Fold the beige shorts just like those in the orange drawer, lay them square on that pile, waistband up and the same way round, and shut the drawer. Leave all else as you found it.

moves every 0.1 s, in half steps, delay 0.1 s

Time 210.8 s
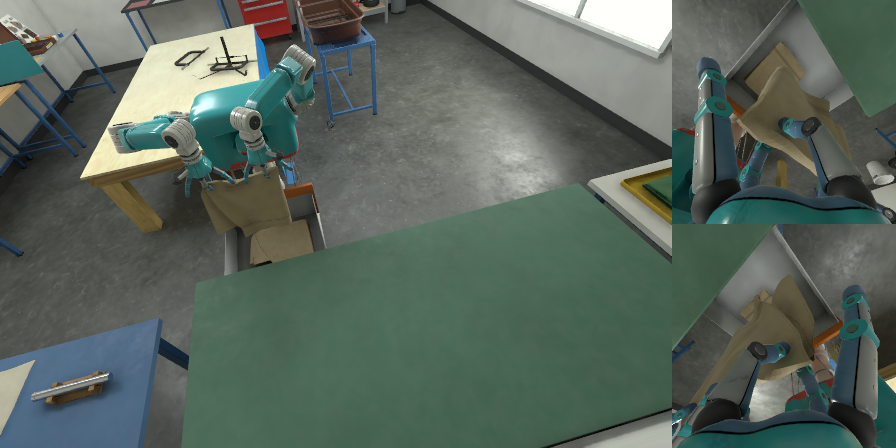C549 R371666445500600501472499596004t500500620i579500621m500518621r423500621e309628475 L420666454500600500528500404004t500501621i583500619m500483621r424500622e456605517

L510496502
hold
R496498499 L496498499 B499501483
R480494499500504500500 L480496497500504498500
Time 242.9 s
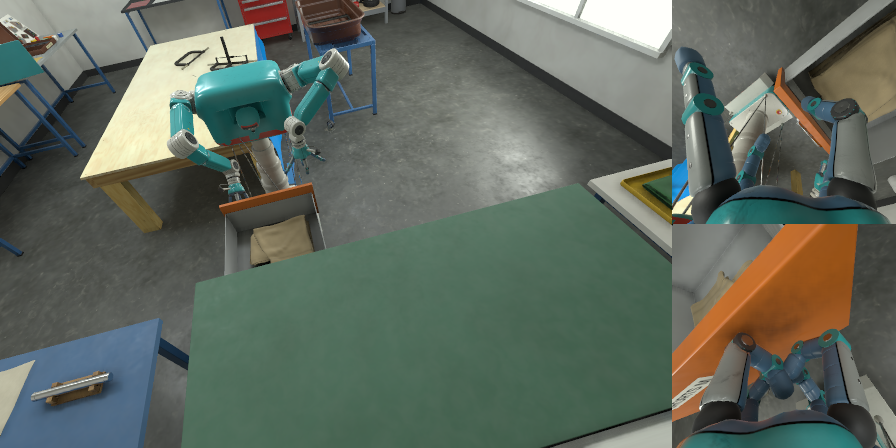C549 R348767516517567428476574563000t500497571i508500584m500508589r494500583e320669521 L439722530500600500534500406053t500534623i593500612m500467623r408500612e483632572

R509496463t500496546i502500439m500502434r497500439
R510496459t500496549i504500452m500505445r496500452e483490495
R508496459t500500543i501500458m500507454r495500459e479492494
R508496459t500502543i501500460r497500458e486496497
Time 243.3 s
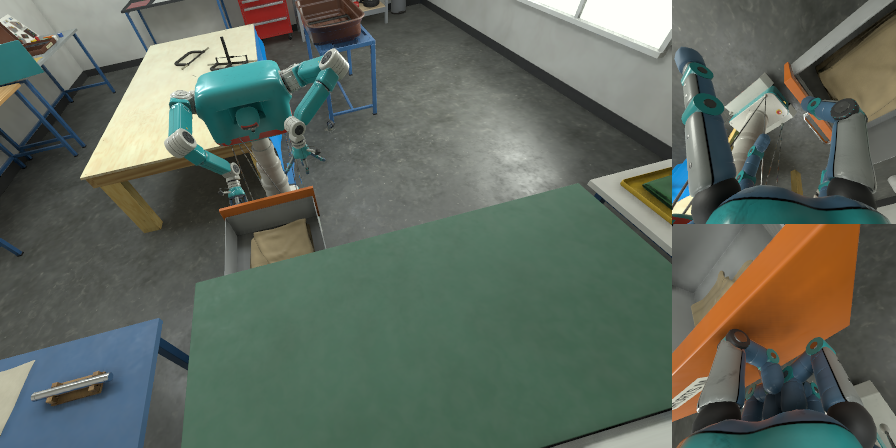C549 R349767509517567428477574563000t500490574i510500560m500503566r490500560e317668521 L439722530500600500534500406053t500534623i593500612m500467623r408500612e483632572

R509496457t500500544i502500459r496500457e480498496
R509498455t500503543i504500461r495500459e475502495
R509498457t500506542i501500460r497500458e473504495
R509498457t500509540i502500459m500507453r496500457e472510496
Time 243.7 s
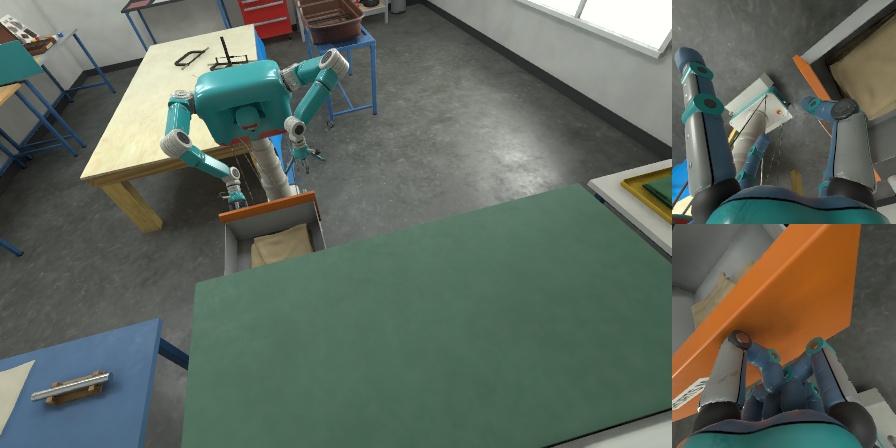C549 R351767501517567427477574563000t500490574i510500560m500503566r490500560e313668520 L439722530501600500535500406053t500534623i593500612m500467623r408500612e483632572

R508498459t500507541i504500461r495500459e472510496
R508498459t500511540i501500461r498500459e474510497
R508498459t500513538i502500459r497500457e482510498
R506498458t500511539i504500461m500506453r497500459
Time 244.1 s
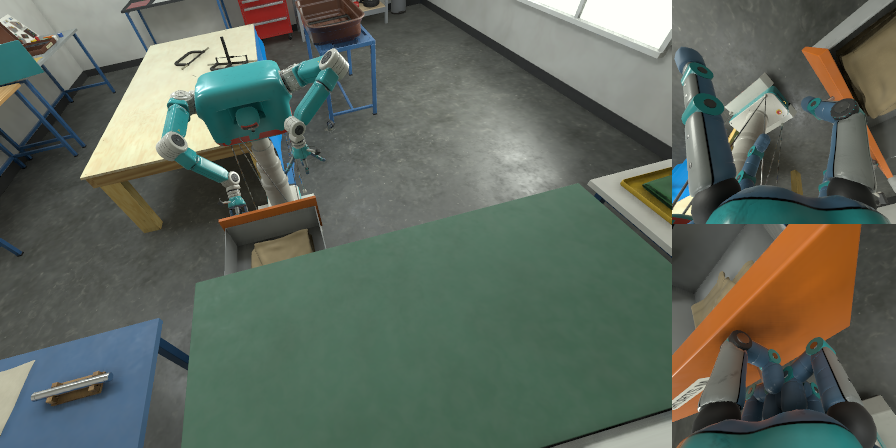C549 R354767492517567427477574563000t500490574i510500560m500503566r490500560e308670519 L439722530501600500535500406053t500534623i593500612m500467623r408500612e483632572

R507498463t500514538i501500461r496500458
R506498469t500513538i502500460r494500460
R505496473t500510540i504500462r497500459
R505496475t500512540i501500461r496500458
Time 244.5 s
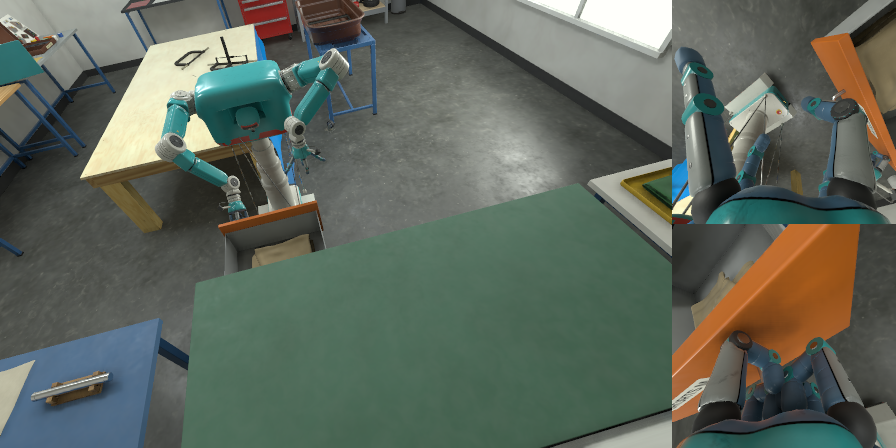C549 R355767484517567427477574563000t500491574i510500560m500503566r490500560e307670519 L439722530501600500535500406053t500534623i593500612m500467623r408500612e483632572

R505496476t500514538i502500460r495500460
R504498482t500512539i504500462r497500459
R503498486t500514538i502500461m500505452r496500458e512498500
Rt500513540i502500460r495500460e512496500
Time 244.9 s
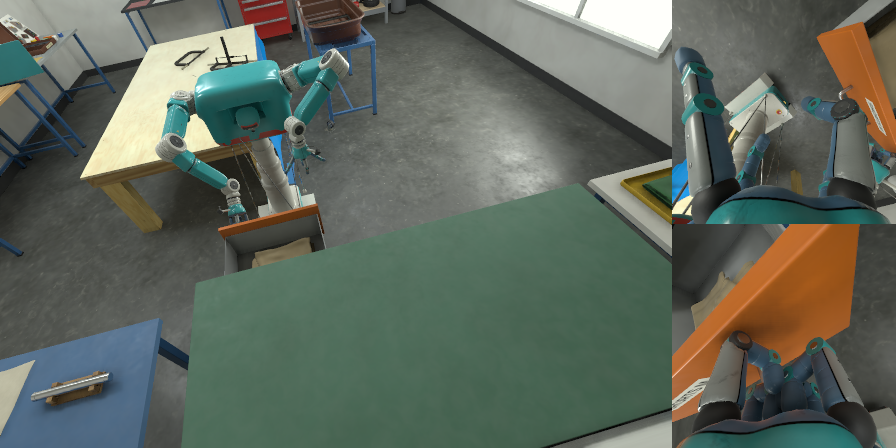C549 R356767479517567427477574563000t500491574i510500560m500503566r490500560e307671519 L439722530501600500535500406053t500534623i593500612m500467623r408500612e483632572

R501496496t500515538i504500462r497500459
Rt500513538i502500462r496500458
Rt500511540i502500460r496500460
Rt500514538i504500462r496500459
Rt500511540i502500462r494500461 B501500500
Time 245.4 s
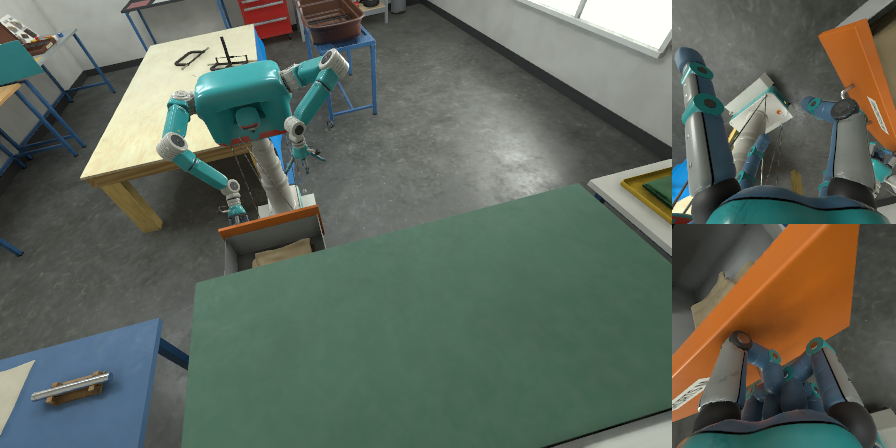C549 R356767478517567428477574563000t500491574i510500560m500503566r490500560e308670519 L439722530500600500534500406053t500534623i593500612m500467623r408500612e483632572

Rt500513540i502500460r497500460 B502500500
Rt500511540i504500462r496500459 B504500500
Rt500513540i502500462m500504452r494500461 B505500500
Rt500511540i503500461r497500460 B507500500
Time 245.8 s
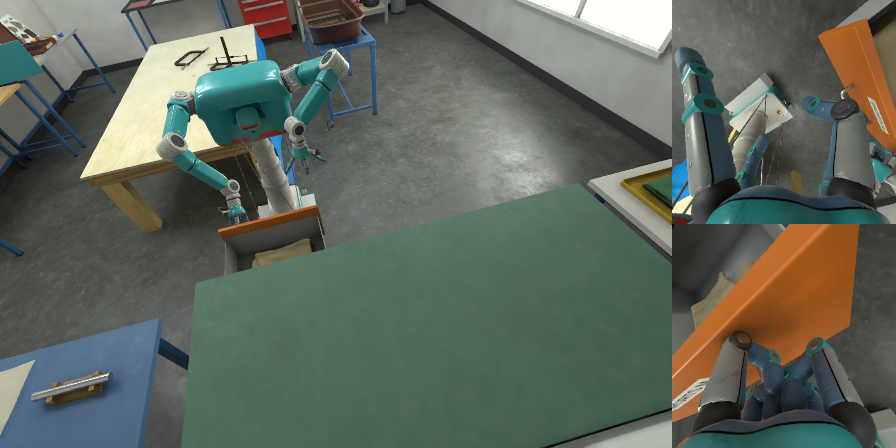C549 R357767478517567428477574563000t500491574i510500560m500503566r490500560e309670518 L439722529501600500535500406053t500534623i593500612m500467623r408500612e484632571

Rt500513540i502500460r496500459 B508500500
Rt500511540i502500462r495500461 B509500500
Rt500513540i503500461r497500460 B510500500
Rt500511540i502500460r496500459 B510500500
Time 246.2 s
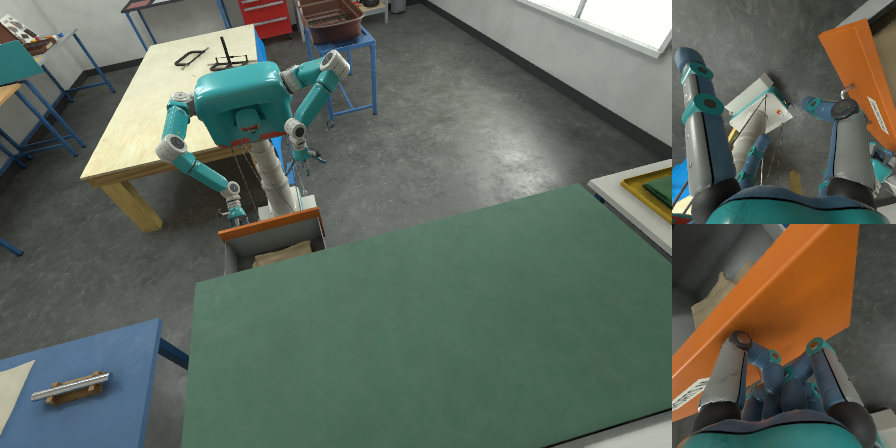C549 R357767474517567427477574563000t500491574i510500560m500503566r490500560e309670515 L440722526501600500535500406053t500534623i593500612m500467623r408500612e484632568

Rt500513540i502500462r496500460 B510500500
Rt500511540i501500462r495500459 B510500500
Rt500513540i502500461r494500461 B510500500
Rt500511540i502500462r497500460 B510500500
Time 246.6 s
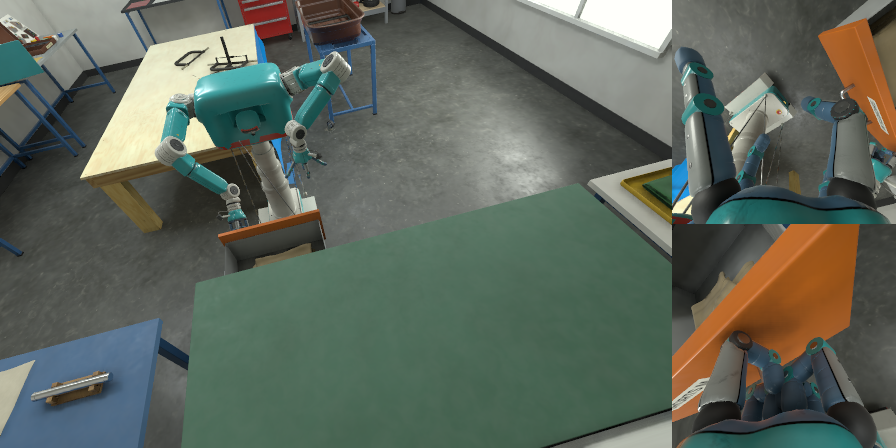C549 R358767470517567428477574563000t500491574i510500560m500503566r490500560e310670511 L441722521501600500535500406053t500534623i593500612m500467623r408500612e485632564

Rt500513540i501500462r496500459 B508500500
Rt500511540i502500461r494500461 B507500500
Rt500513540i504500463r497500460 B506500500
Rt500511540i501500462r496500459 B504500500
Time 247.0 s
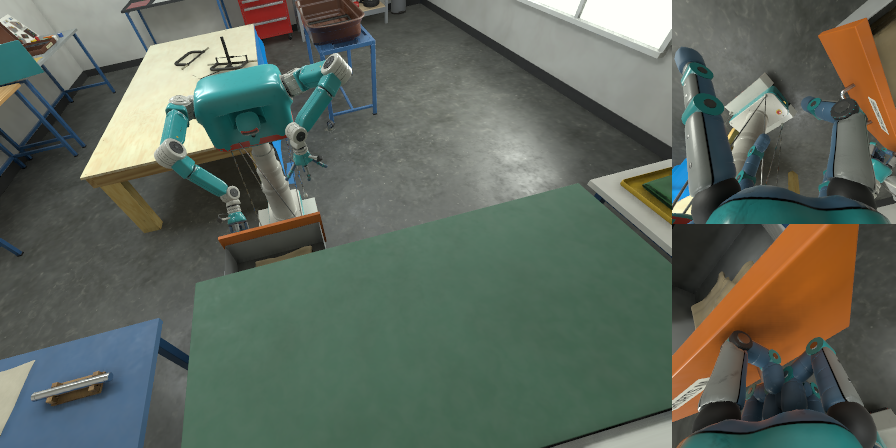C549 R359767467517567428477574563000t500491574i510500560m500503566r490500560e311670507 L442722518501600500535500406053t500534623i593500612m500467623r408500612e486632560

Rt500513540i502500461r495500461 B502500500
Rt500511540i504500463m500503451r497500460
Rt500513540i501500462r496500459 B502500500
Rt500511540i502500461r496500461 B503500500
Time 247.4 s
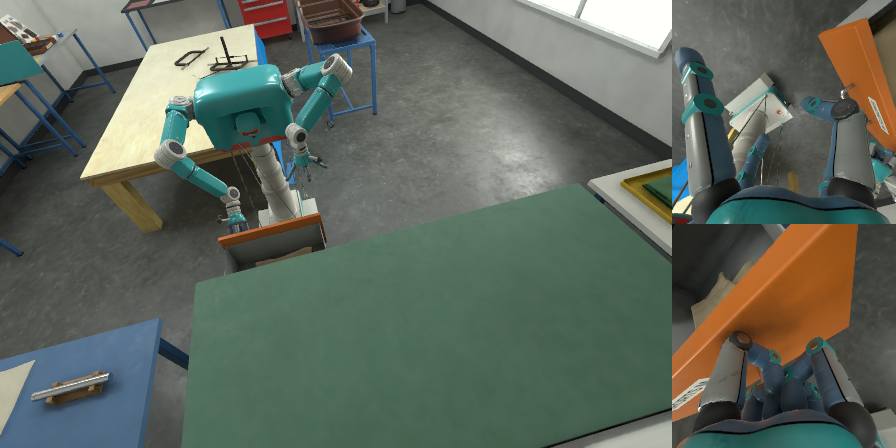C549 R359767465517567428477574563000t500491574i510500560m500503566r490500560e311670506 L442722517501600500535500406053t500534623i593500612m500467623r408500612e486632559

Rt500513540i504500463r495500459 B504500500
Rt500511540i502500462r494500461 B505500500
Rt500513540i502500461r497500460 B507500500
Rt500511540i504500463r496500459 B508500500
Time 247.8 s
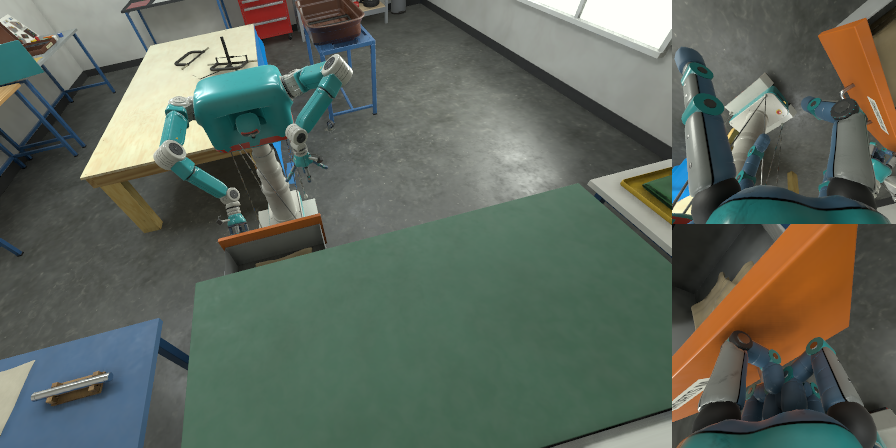C549 R360767464517567428477574563000t500491574i510500560m500503566r490500560e311670504 L442722515501600500535500406053t500534623i593500612m500467623r408500612e486632558

Rt500513540i502500462r494500461 B509500500
Rt500511540i502500461r497500460 B510500500
Rt500513540i504500463r496500459 B510500500
Rt500511540i502500462r495500461 B510500500
